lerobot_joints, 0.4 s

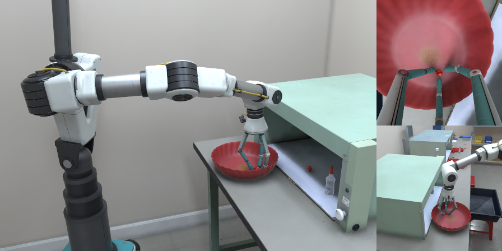R joints 103 -8 -124 48 -64 68 -141, 645 158 17, 6 0 -100, 98 19 6, 30, tips 0 -19 200, 20 12 199, -19 11 199. Torso joints 264. Camera 676 -1101 685, -21 91 -37, 98 21 -4
{"j1.pos": 102.6, "j2.pos": -8.4, "j3.pos": -123.9, "j4.pos": 47.6, "j5.pos": -63.8, "j6.pos": 67.5, "j7.pos": -141.0, "grip.pos": 17, "thumb_x.pos": 0.0, "thumb_y.pos": -18.5, "thumb_z.pos": 199.8, "index_x.pos": 19.9, "index_y.pos": 11.7, "index_z.pos": 199.4, "middle_x.pos": -18.9, "middle_y.pos": 11.0, "middle_z.pos": 199.4, "t1.pos": 263.5}

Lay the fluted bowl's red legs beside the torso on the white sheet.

{"j1.pos": 102.0, "j2.pos": -8.6, "j3.pos": -124.0, "j4.pos": 47.2, "j5.pos": -64.0, "j6.pos": 67.3, "j7.pos": -141.1, "grip.pos": 8, "thumb_x.pos": 0.0, "thumb_y.pos": -9.5, "thumb_z.pos": 199.1, "index_x.pos": 13.3, "index_y.pos": 7.8, "index_z.pos": 199.4, "middle_x.pos": -12.2, "middle_y.pos": 7.0, "middle_z.pos": 199.4, "t1.pos": 263.5}
